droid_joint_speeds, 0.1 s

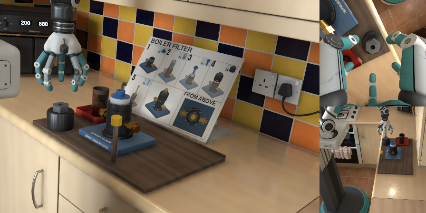R joints -42 43 98 0 39 -59, 474 369 156, 0 -1 -100, -19 98 -1, 99, tips 0 -57 147, 55 -18 147, 34 46 146, -34 46 146, -55 -18 147. Torso joints 909. Base. Camera -61 -680 477, 63 71 -30, 76 -64 11

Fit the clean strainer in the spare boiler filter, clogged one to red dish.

[-0.02, 0.11, -0.02, -0.06, -0.10, -0.53, 0.37, 0.000, 0.000, 0.000, 0.000, 0.000, 0.000, 0.000, 0.000, 0.000, 0.000, 0.000, 0.000, 0.000, 0.000, 0.000, 0.000, 0.000, 0.000, 0.00]
